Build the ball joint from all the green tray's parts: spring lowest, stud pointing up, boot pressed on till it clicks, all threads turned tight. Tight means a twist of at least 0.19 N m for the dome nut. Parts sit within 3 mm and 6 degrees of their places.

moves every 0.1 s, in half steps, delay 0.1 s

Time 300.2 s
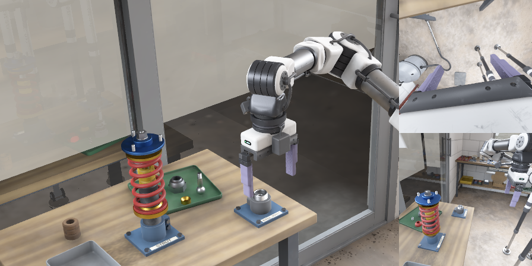C527 R520681544501600500578500562110e570640618

hold
B504500497
B514501489
B528502477
B542503466
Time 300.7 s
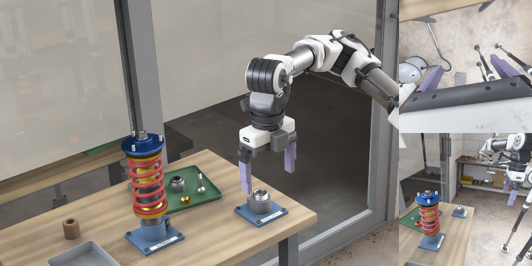C527 R518680552500600500580500560110e570640625

B553503458
B561503452
B564503449
B564503448
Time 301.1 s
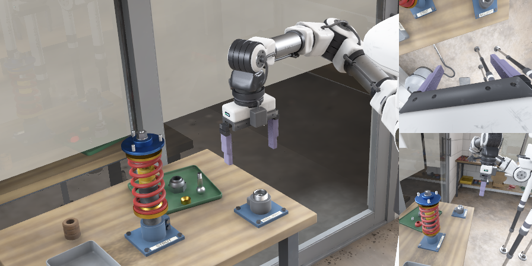C527 R512681582501600500587500550110e571640644

B561502451
B554502457
B544502465
B531502474
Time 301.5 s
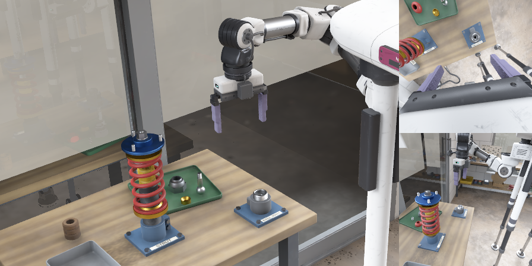C527 R509681622501600499593500537110e578640679

B517501485
hold
hold
hold
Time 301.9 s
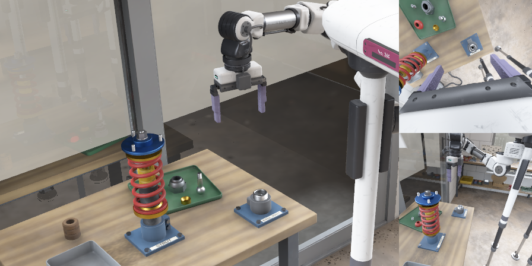C527 R509681629500600499594500535110e580640684

hold
hold
hold
hold
R487512507500500500460
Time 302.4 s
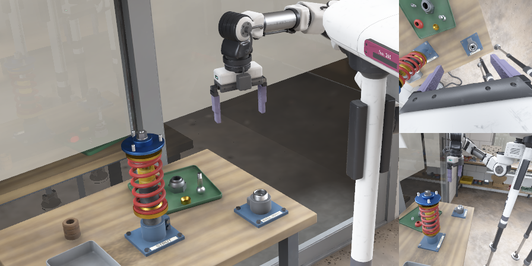C527 R509681629500600499594500535110e580640684

R471524515500500500460
R448542526500500500460
R433556533500500500460
R422566539500500500460
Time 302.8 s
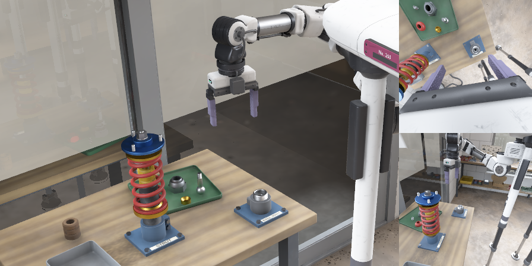C527 R504685632501600500594500535093e577642684

R416568541500500502460
R416570541500500502460
R416570541500500502473
R416570543
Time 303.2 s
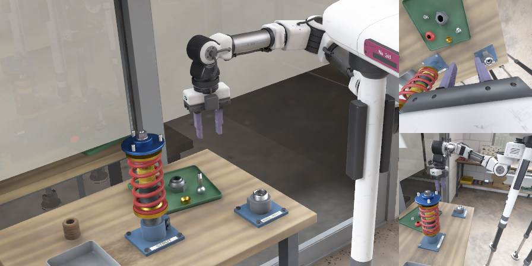C527 R487699640501600499594500535035e567650683

R414570543
R414570543
R414570541
R416570541
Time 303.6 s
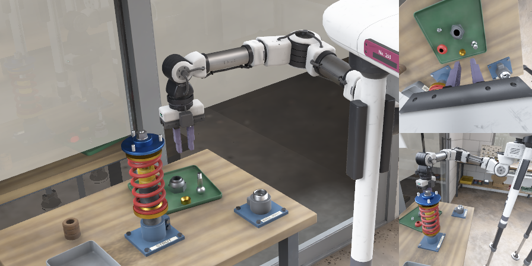C527 R470714648501600499594500535023e555658679

R416570541
R422574539
R431574534
R456564523
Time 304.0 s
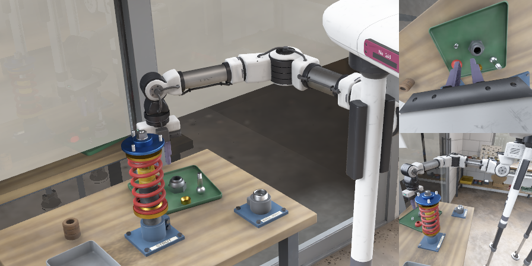C527 R451730657501600499594500534023e540669669

R479548510502500502500
R492526503
hold
hold
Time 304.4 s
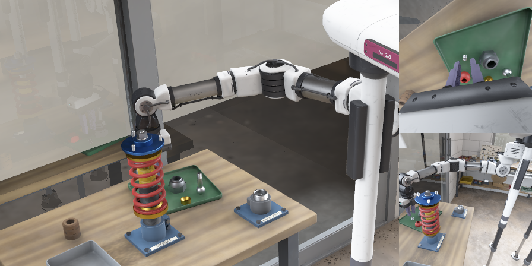C527 R447739659500600500594500535023e537672667

hold
R500518500
R500536498
R502536498
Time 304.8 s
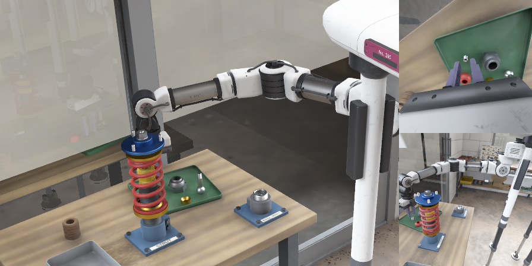C527 R447741659500600500594500535023e537673667

R500524500
R500514500
R500512500
hold
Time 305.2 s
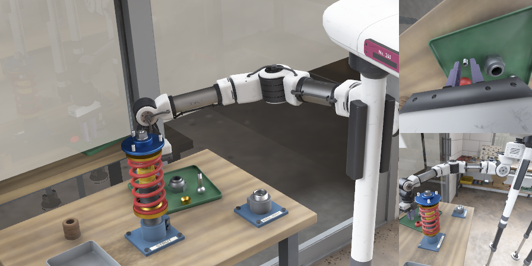C527 R447746659500600500594500535023e537676666

hold
R500500500500500500486
hold
hold
hold
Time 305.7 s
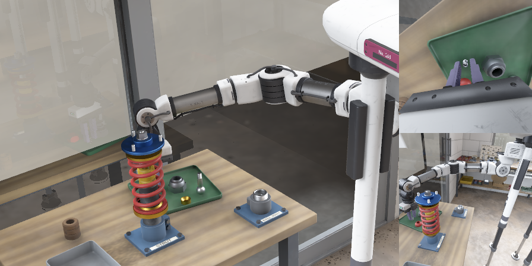C527 R447747659500600500594500535014e537676666

hold
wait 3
R500482500
R506464497
R525444487
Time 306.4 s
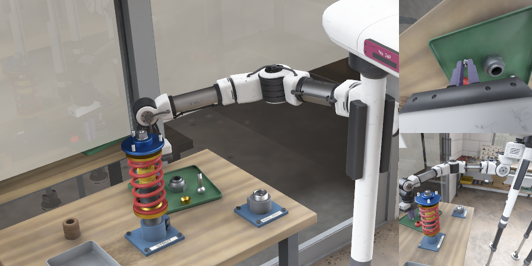C527 R447744659500600500594500535011e537675666

R548434477
R567434467
R580440461
R586446457
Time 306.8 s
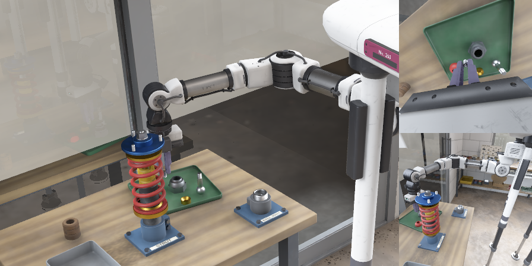C527 R460730653499600500594500535011e548666675

R590450456
R592456454
R595460451
R597468451e559486524
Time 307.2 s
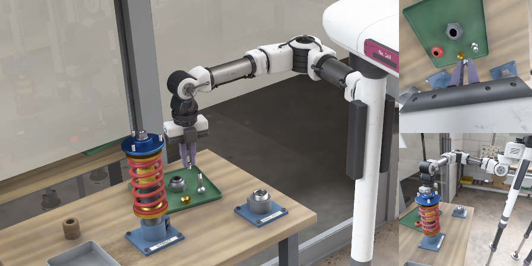C527 R476722645499600501594500535011e558661681

R597474451
R597484451
R599490449
R601496449
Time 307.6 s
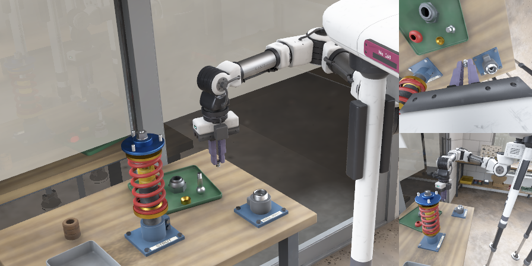C527 R496717635500600501594500535011e571658686

R599504449
R590514454
R576524460
R550532475
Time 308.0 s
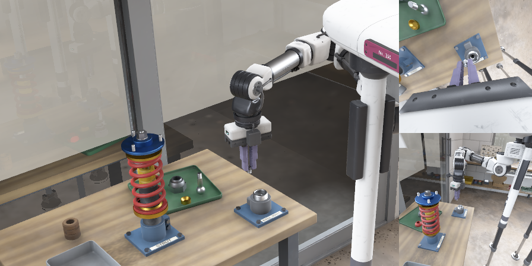C527 R516718626500600501594500534011e581657688

R523534487
R506524495
hold
hold
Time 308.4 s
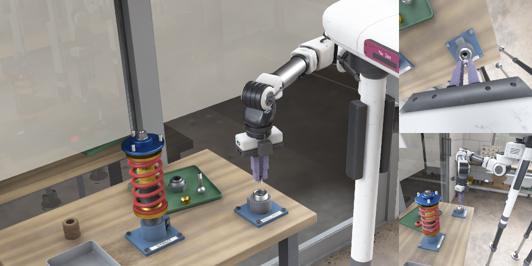C527 R520724623500600500594500535011e583659689

hold
R500512502
R500524504
R498530504
R498528502
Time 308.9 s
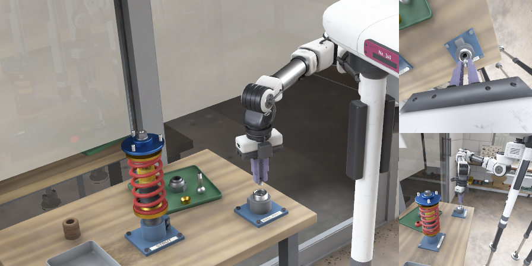C527 R520727624500600500594500534011e583661689

R500528500
R500526498
R500520500
R500514500
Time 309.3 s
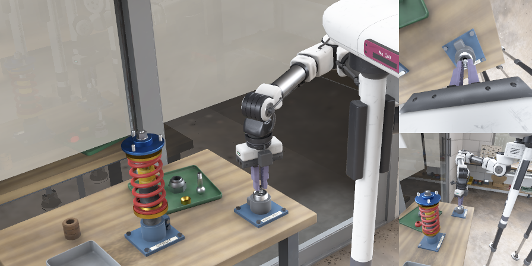C527 R520732624500600500594500535011e583663689

R500508500
hold
hold
hold
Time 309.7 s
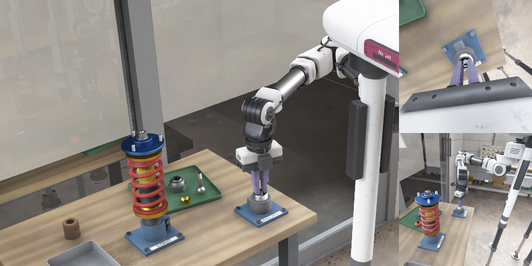C527 R520734624500600500594500534011e582664689

R500500500500500500510
hold
hold
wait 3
R498492500
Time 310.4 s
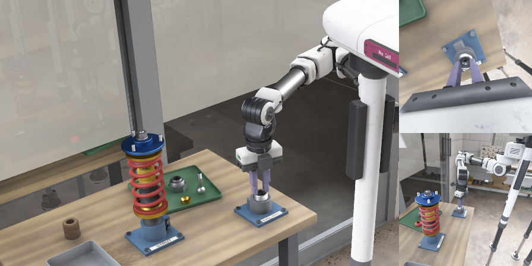C527 R520734624500600500594500534021e582664689

R496476502
R481472508500500500522
R456480517
R428494524
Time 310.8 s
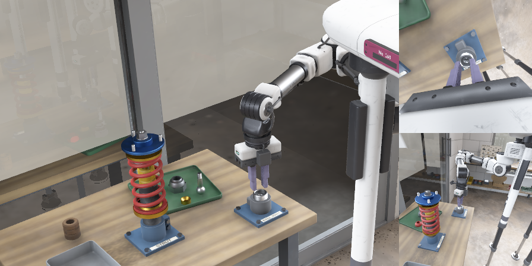C527 R518730625500600500594500534021e581662689

R407506530
R397514535
R393516538
R393516538500500502500e440520480
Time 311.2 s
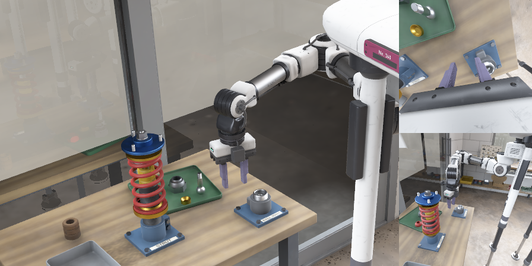C527 R498731631501600500594499534043e569664686

R393516538e437524477
R397520535
R407528532
R430534524
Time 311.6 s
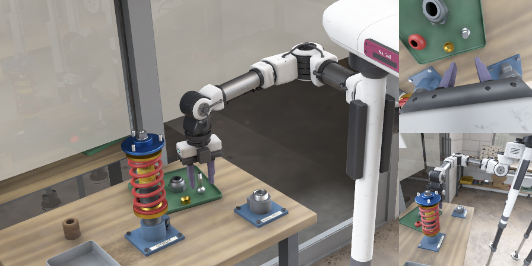C527 R477735638501600500594500534043e556668680

R461538514
R485532506
hold
hold
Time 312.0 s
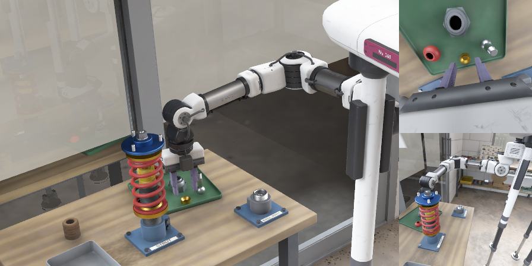C527 R470741641500600500594500534043e552671678

hold
hold
R502512500
R502524500
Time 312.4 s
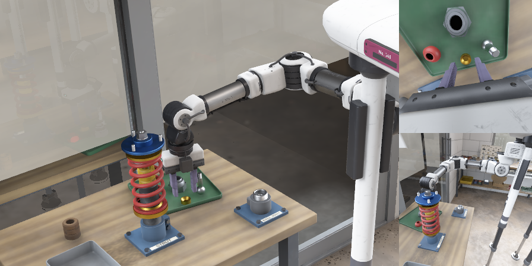C527 R469742640500600500594500534043e552672678

R502528500
R500522500
R500516500
R500510500
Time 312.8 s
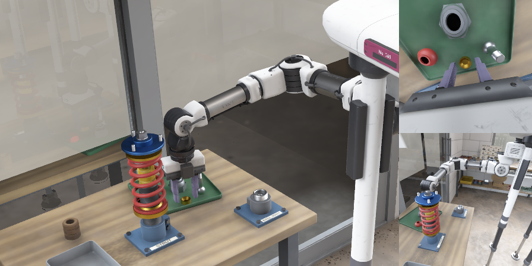C527 R470747640500600500594500534043e552674678

R500506500
hold
hold
R500500500500500500480
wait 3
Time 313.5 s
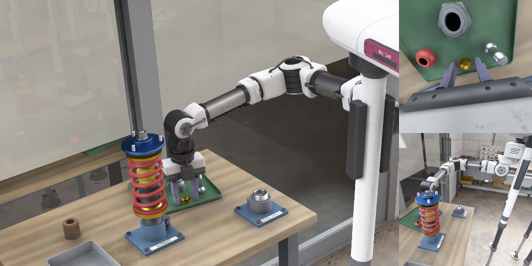C527 R470748641500600500594500534043e552675678

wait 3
R500500500500500500496
hold
hold
R500484500
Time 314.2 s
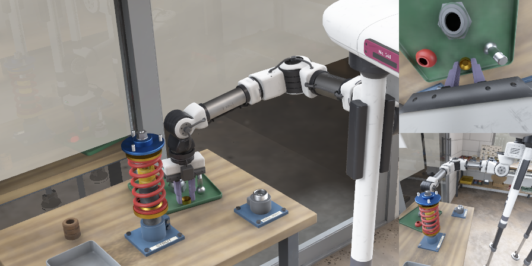C527 R470748641500600500594500534027e552675678

R502466500
R512444497
R525436491
R554440482
